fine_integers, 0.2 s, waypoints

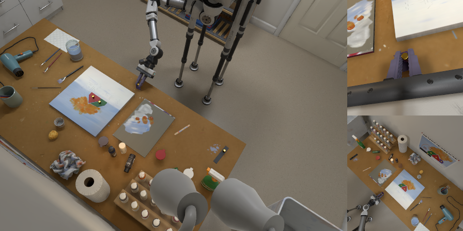R 782 -142 793, 81 -1 -58, -1 -100 0, 14. Base. Camera 1437 427 2065, -42 -19 -89, -56 83 9
78180,-14167,79327,27869,-102,14319,1353,0,0,0

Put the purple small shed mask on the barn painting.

79320,-15218,83287,27847,-231,14288,46,5,3,0
